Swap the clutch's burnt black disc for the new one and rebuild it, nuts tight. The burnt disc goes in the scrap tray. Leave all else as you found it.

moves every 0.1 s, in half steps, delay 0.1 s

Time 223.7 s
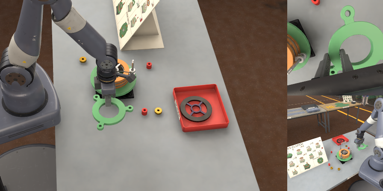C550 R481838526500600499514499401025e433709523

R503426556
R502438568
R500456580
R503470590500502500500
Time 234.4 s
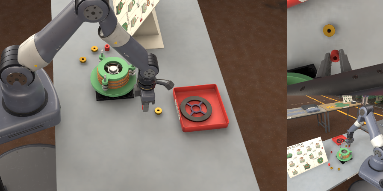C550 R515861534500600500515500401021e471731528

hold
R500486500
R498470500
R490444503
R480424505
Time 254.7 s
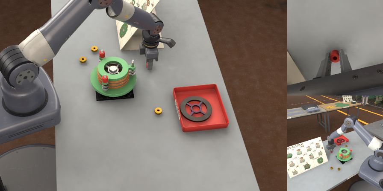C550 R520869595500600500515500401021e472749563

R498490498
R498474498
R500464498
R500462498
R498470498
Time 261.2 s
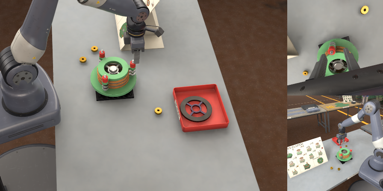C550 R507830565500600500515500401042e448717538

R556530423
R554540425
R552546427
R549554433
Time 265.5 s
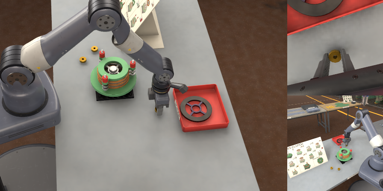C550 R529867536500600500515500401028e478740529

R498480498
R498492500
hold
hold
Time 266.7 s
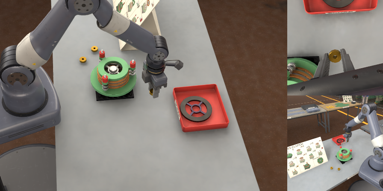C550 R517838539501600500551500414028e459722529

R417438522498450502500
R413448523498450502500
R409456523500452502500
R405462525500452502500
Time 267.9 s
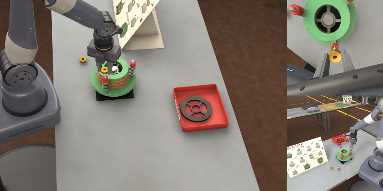C550 R476832550500600500595500470028e427708529

hold
hold
hold
R502504500
R502510500
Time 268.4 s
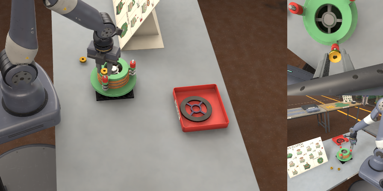C550 R477833550500600500596500470028e428708529

R500512500
R498512500
R500510500
R500508498
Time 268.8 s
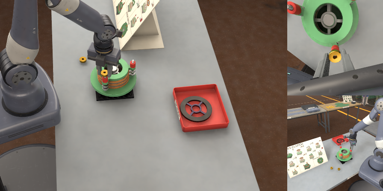C550 R477836550500600500596500470028e430709531

R498508498
R498508498500506500500
R498504498500546502500
R498500498500588502500
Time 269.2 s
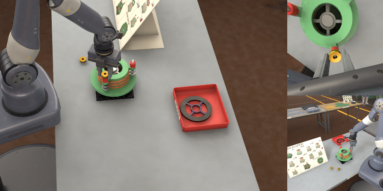C550 R477837550501600500590500457028e432709531

R498500498502606500500
R498500498502610500500
R498502498502610502500
R498502498502608502500
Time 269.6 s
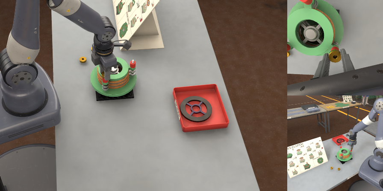C550 R477837550501600500530500405028e432709531

R498500498502610500500
R498500498502608500500
R498500498502608500500
R498500498502608500500
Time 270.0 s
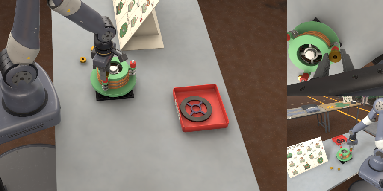C550 R477837550500600499449500414028e432710531

R498500498502608500500
R498500498502610500500
R498500498502610498500
R498500498502610498500
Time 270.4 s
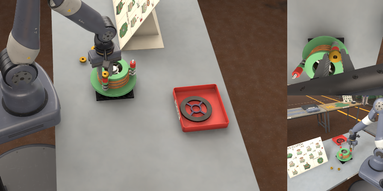C550 R477837550500600499402500479028e432710531

R498500498502610498500
R498500498502610498500
R498500498502610500500
R498500498502602500500
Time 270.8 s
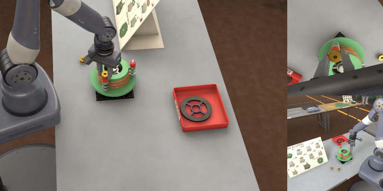C550 R477837550500600500419500558028e432710531

R498500498500564500500
R498500498500524500500
hold
hold
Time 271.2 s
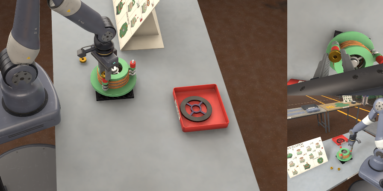C550 R477837550500600500439500579028e432710531

R498502498500498500510
hold
hold
R500498500
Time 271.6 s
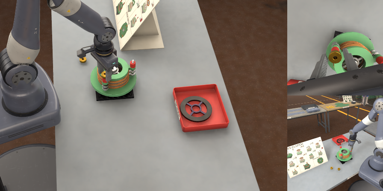C550 R476838550500600500438500579038e432710531

R500498500500492500500
R500498500500456500500
R500500500500414500500
R500500498500394500500
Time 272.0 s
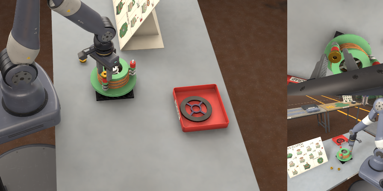C550 R476837550500600500416500554038e432710531

R500500498500392500500
R500498500500394500500
R500498500498392500500
R500500498498390500500
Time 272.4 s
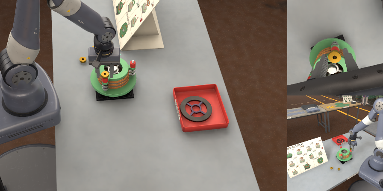C550 R476837550500600500403500476038e432710531

R500500498500392500500
R500500498500392500500
R500500500500392500500
R500500500500394500500
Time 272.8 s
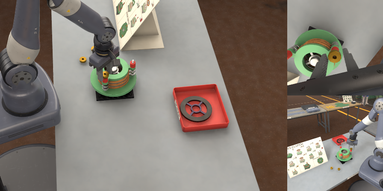C550 R477838550500600500453500412038e432710531

R500498498498394500500
R498498498498394500500
R500500500500390500500
R500500500500390500500
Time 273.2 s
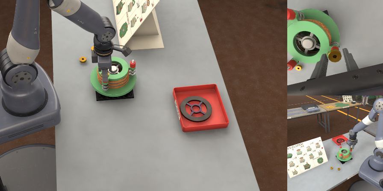C550 R476837550500600500532500405038e432710531

R500500498498392500500
R500500498498392500500
R500500500500392500500
R500498500500392500500
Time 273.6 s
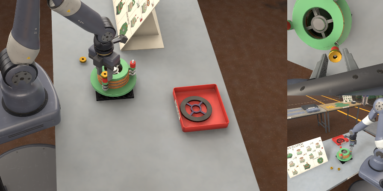C550 R477838550500600500591500459038e432710531

R498498498498392500500
R500500498498392500500
R500500500500394500500
R500500500500394500500
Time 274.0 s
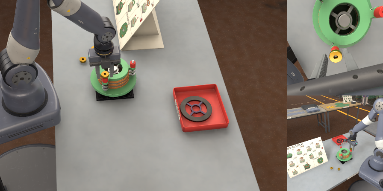C550 R477838550500600500592500539038e432710531

R500500498500392500500
R500500498498392500500
R500498500498392500500
R500498500500392500500
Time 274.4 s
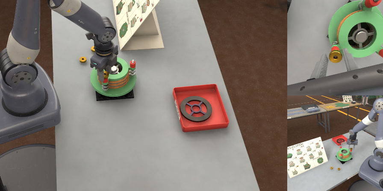C550 R477837550500600500534500594038e432710531

R500500498500398500500
R498500498500436500500
hold
hold
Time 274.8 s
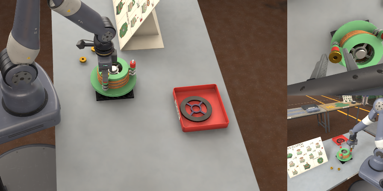C550 R476837550500600500486500599038e432710531

R500500500500500500462
hold
hold
R500498498
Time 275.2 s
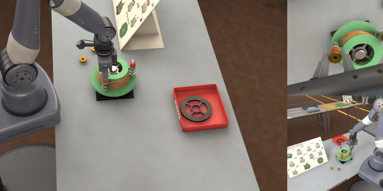C550 R476838550500600500486500599029e432710531

hold
hold
R500498500500508500500
R500498500500546500500
R500498500502588500500
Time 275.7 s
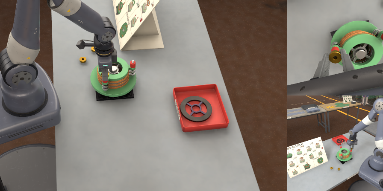C550 R476838550500600500501500600028e432710531

R500500498502604500500
R500500498502606500500
R500500498502608498500
R500500498500610498500
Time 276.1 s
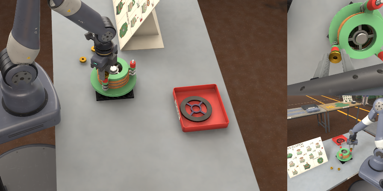C550 R476838550500600500566500575028e432710531

R500500496502608500500
R500500496502608500500
R498500496500606500500
R498500496500610500500
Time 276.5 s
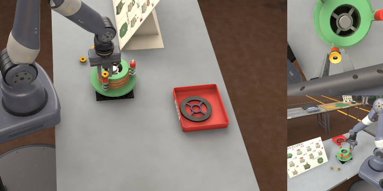C550 R477838551500600500600500504028e432710531

R498500496500608500500
R496500496500608500500
R496500496500610500500
R496500496502608500500
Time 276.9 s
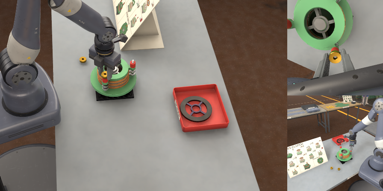C550 R477838550500600500571500429028e432710531

R496500496502610500500
R496500496500608500500
R494500498500608502500
R494500498502606500500
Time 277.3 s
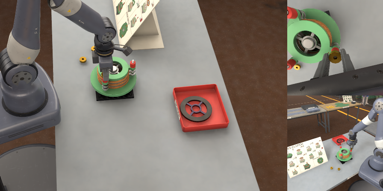C550 R477838550501600500496500400028e432710531

R494500498502610500500
R494500500502608502500
R496500500502608502500
R496500500502608500500
